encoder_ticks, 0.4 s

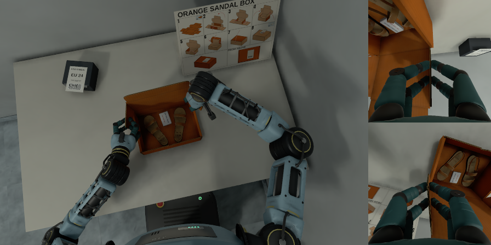R joints 70 31 -68 92 68 -97 -58, 527 -122 210, 12 1 -99, -38 92 -4, 0, tips 18 -8 130, 19 4 130, -19 7 131, -19 -5 130. L joints 1 36 -33 133 -4 -65 -50, 485 140 173, 82 -14 -55, 19 98 4, 0, tips 19 7 128, 19 -5 125, -19 -5 130, -19 7 128. Torso joints 721. Base. Camera 251 -38 1118, 22 -3 -98, -13 -99 0
2848,2403,1278,3092,2820,939,1388,0,18,-8,130,19,4,130,-19,7,131,-19,-5,130,2059,2460,1676,3557,1999,1313,1476,0,19,7,128,19,-5,125,-19,-5,130,-19,7,128,721,0,0,2048

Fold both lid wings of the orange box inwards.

2831,2390,1281,3125,2792,944,1642,1,18,21,110,19,-35,95,-19,-35,92,-19,35,94,2068,2245,1580,3480,1690,1154,1612,0,18,-17,113,19,22,105,-19,35,92,-19,-29,98,721,0,0,2048
